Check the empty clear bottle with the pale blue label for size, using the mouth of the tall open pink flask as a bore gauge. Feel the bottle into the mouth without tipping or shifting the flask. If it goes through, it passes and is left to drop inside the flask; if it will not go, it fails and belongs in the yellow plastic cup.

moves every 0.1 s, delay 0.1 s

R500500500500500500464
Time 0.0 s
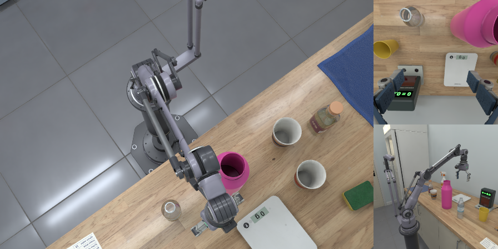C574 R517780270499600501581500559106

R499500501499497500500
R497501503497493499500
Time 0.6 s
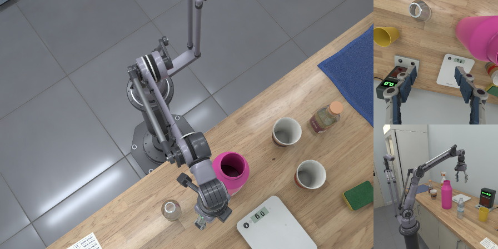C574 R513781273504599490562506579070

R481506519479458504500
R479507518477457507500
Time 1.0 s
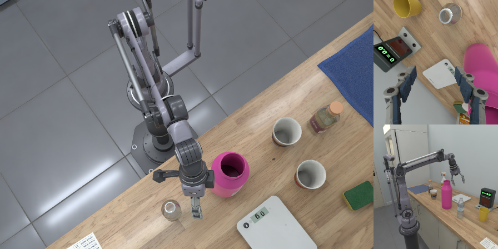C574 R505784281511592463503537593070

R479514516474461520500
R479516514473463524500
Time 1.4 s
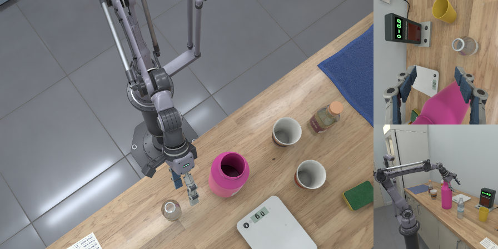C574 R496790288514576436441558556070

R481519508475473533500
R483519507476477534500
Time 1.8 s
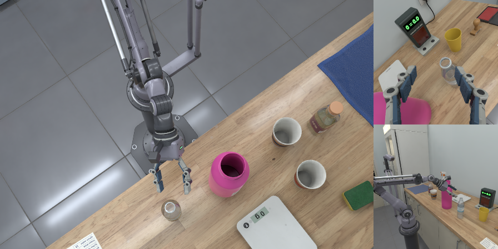C574 R489797291511557418407534512070

R491511501488492520500
R495507501493495513500
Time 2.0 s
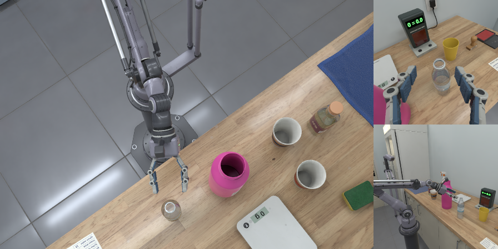C574 R486802292508546412401510496070

R498504501496497507500
hold
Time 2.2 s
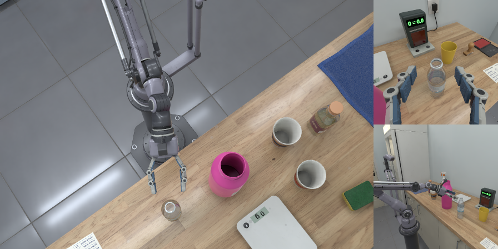C574 R485803292508543410400501492070

R499500500500501501500
hold
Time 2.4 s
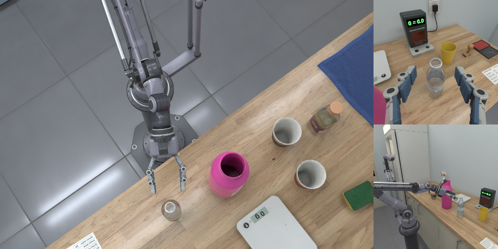C574 R485803292507542409400500492070

hold
hold
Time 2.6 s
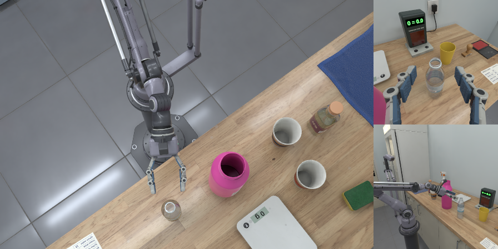C574 R485803292506542410400500493070

R500503496
R501506492500500500492
R501511485
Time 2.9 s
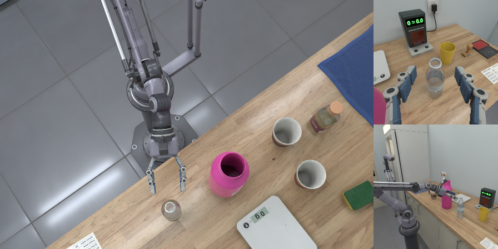C574 R485803291506542410400500493070

R502515479500500500484
R502514478
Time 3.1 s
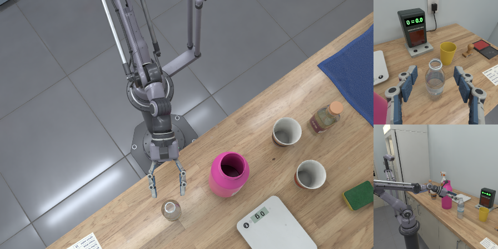C574 R485805289506542410400500493067

R502512480500500500492
R501509485
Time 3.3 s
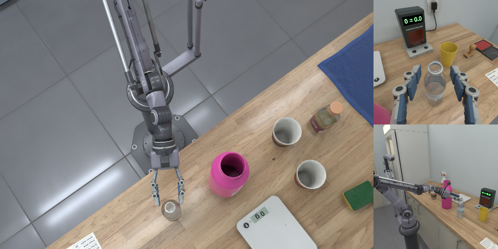C574 R485809283506542409400500493054

R501505491
R500502496
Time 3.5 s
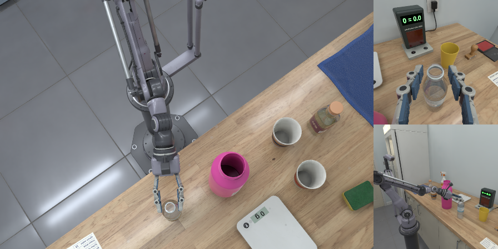C574 R486811279506542409400500493047

hold
R500500500
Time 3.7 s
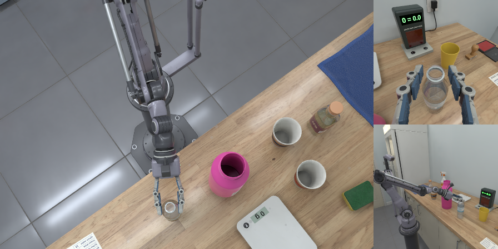C574 R486812278506542409400500493047

R500500500500500500478
hold
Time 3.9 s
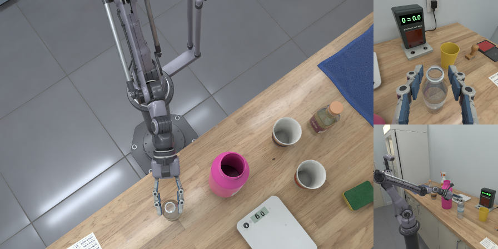C574 R486812278506542409400500493047

hold
hold
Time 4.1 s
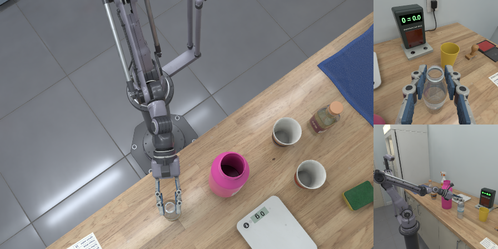C574 R486812278506542409400500493028

hold
R500500500500500499496
hold
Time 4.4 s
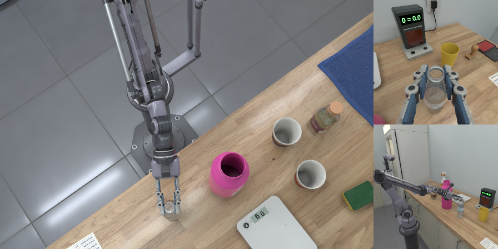C574 R486812278506542409400499493028

hold
R501495500
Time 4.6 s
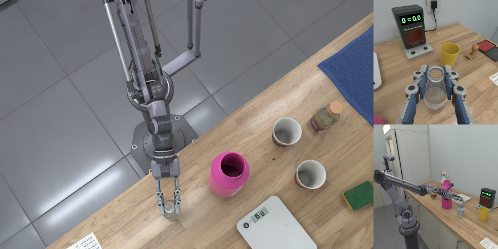C574 R486812278507542409400500493028

R501487500
R501476500
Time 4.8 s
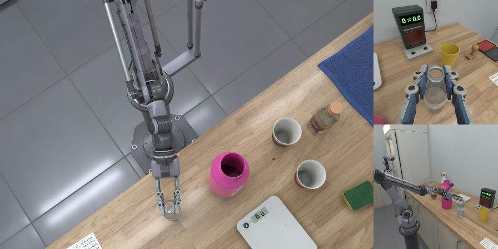C574 R486811278507542409400500493028

R501465500
R502456501500499501500
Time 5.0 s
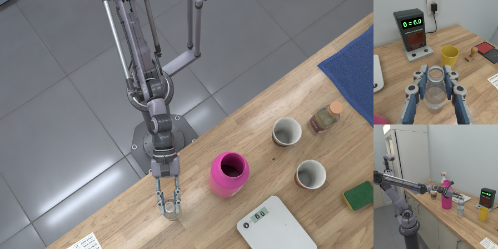C574 R486806278507542410400500493028

R503450502
R504447502499499500500
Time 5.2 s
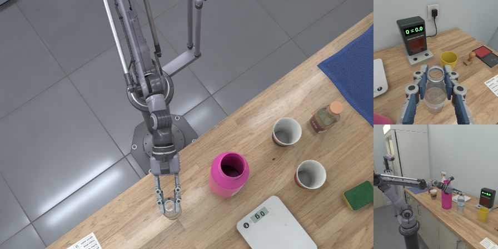C574 R486796279507543410400500492028

R506447503499498499500
R508448504499497500500
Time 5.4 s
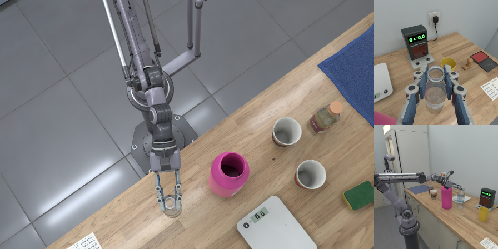C574 R487785279508543410400500491028

R510448505499497500500
R513449506498497500500
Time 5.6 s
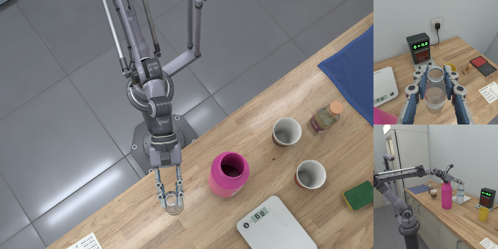C574 R489773280510543410401500489028

R516450508499496500500
R519452510499494500500
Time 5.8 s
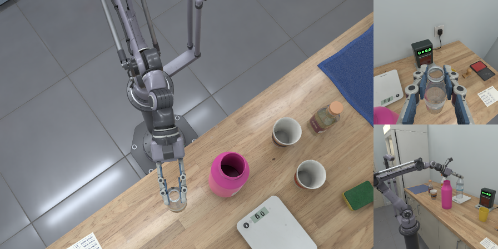C574 R491762282511542410401500487028

R523453512499493500500
R528457515499492500500
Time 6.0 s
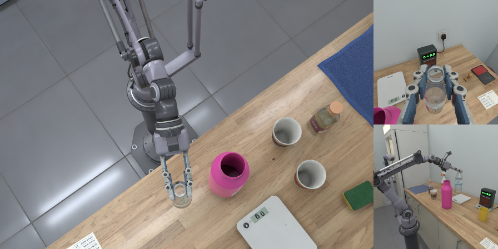C574 R494754283514543411401499484028

R532462517499490500500
R537469520499488499500
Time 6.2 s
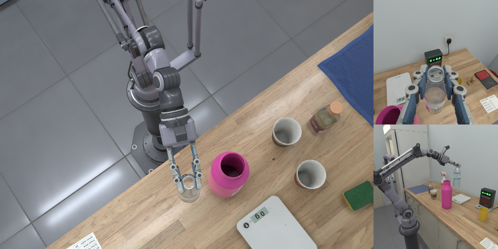C574 R501742287520542412403499478028

R541478523499487499500
R542490524499486500500
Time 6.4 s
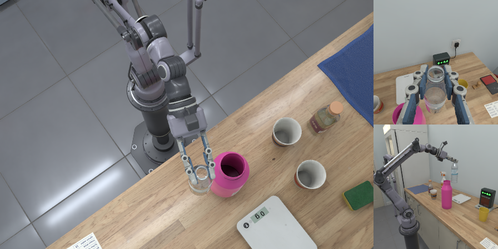C574 R509735291528542413405499469028

R540500523500487500500
R533507519500489500500
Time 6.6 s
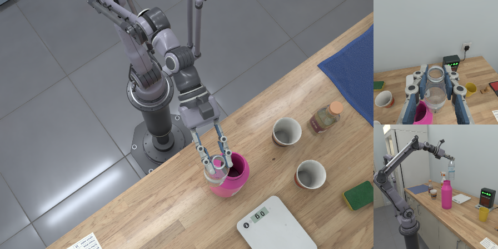C574 R518732297536541416408499460028

R525510514500492500500
R516510509500495500500
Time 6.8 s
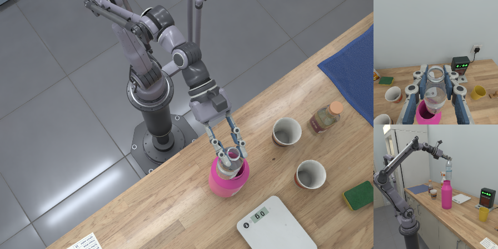C574 R526733301543541419412499453028

R509507505500497500500
hold
